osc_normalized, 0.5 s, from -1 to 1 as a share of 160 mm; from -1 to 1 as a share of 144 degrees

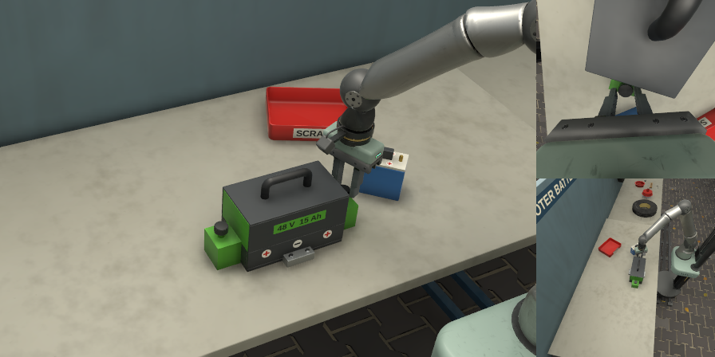R 474 175 925, 0 0 -100, 91 42 0, 30. Camera -519 916 1918, 68 -39 -63, -45 -89 6

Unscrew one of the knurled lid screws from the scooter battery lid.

[-0.039, 0.010, 0.000, 0.003, 0.000, -0.438, 0.45]
